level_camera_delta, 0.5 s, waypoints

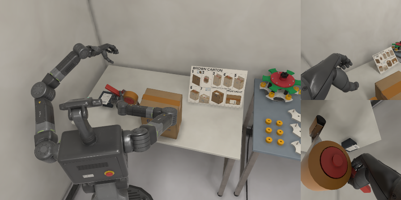R -309 1211 1215, -2 -13 99, -56 82 10, 16, tips 9 29 124, 22 61 125, 4 61 125, -13 61 121, -27 62 109. L -290 886 1215, 52 85 9, -36 31 -88, 58, tips 15 -11 125, 21 -83 125, 4 -83 125, -12 -84 121, -26 -82 111. Base. Camera 2228, -5 73 68, 100 7 0

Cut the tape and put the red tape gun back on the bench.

R509493493511500528484t496528489i498480492m500490495r500498499l502500500 L500500500500500500499t501500499i500501500m500501500r500500500l499496498 B500500500
